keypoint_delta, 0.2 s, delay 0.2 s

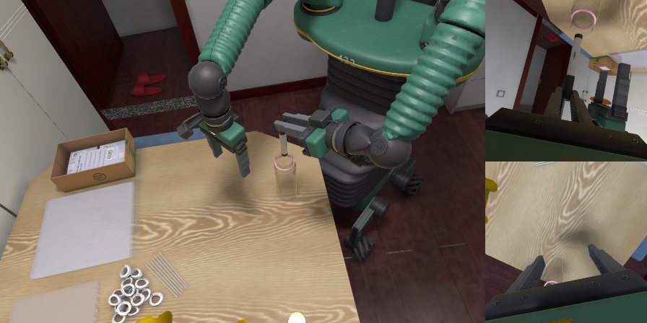R -133 681 526, 0 100 0, -72 0 70, 90. L 8 593 557, -67 34 66, -70 0 -72, 19. Camera 920, -12 79 60, 99 15 0

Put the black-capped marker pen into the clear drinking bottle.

R500500500 L499545500512499512486499486
